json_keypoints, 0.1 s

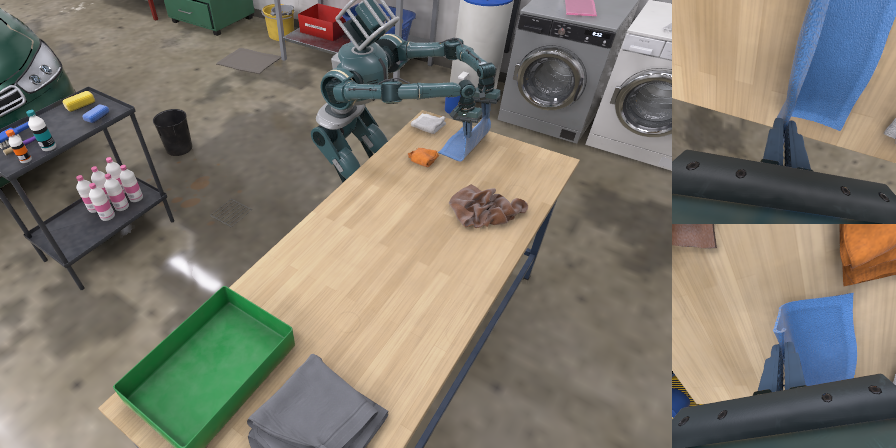R 619 -62 121, 18 1 -98, -98 -1 -18, 4. L 619 121 120, 17 0 -99, -99 -1 -17, 4. Base. Camera 1280 -1814 1350, -45 56 -69, 80 60 -4
{"right": {"points": [597.4, -62.7, 239.5, 630.8, -61.8, 123.6, 606.8, -62.0, 119.3]}, "left": {"points": [598.8, 121.5, 238.2, 607.1, 121.1, 117.8, 631.2, 121.2, 122.0]}, "base": [0.0, 0.0, 0.000]}

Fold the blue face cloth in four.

{"right": {"points": [600.8, -62.7, 234.4, 632.6, -61.8, 118.3, 612.9, -62.0, 114.6]}, "left": {"points": [601.7, 121.5, 233.0, 613.2, 121.1, 113.1, 632.9, 121.2, 116.7]}, "base": [0.1, -0.2, 0.000]}
